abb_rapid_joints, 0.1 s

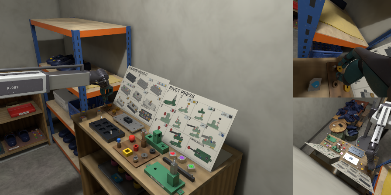R joints -11 82 206 29 -58 -55, 767 231 82, 0 -1 -100, 57 82 -1, 20, tips 15 30 122, 24 65 123, 6 65 123, -8 31 78, -18 32 70. Torso joints 696. Base. Camera 249 -1068 704, 50 76 -40, 84 -55 1
MoveAbsJ [-11.2,82.3,206.4,28.9,-58.0,-54.5], vmax, fine, tool0;
g_MoveTo 20.1;
Set_thumb [15.1,29.8,122.1];
Set_index [23.9,64.9,123.0];
Set_middle [6.3,65.0,122.7];
Set_ring [-8.5,31.2,78.3];
Set_little [-18.3,32.4,70.4];
Set_torso [696.3];
Set_base [0.0,0.0,0.0];

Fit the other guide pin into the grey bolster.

MoveAbsJ [-12.2,81.5,214.7,29.8,-57.3,-55.5], vmax, fine, tool0;
Set_thumb [15.3,29.8,122.1];
Set_index [23.9,65.3,123.1];
Set_middle [6.3,64.8,122.6];
Set_ring [-8.5,31.3,77.5];
Set_little [-18.0,32.9,70.6];
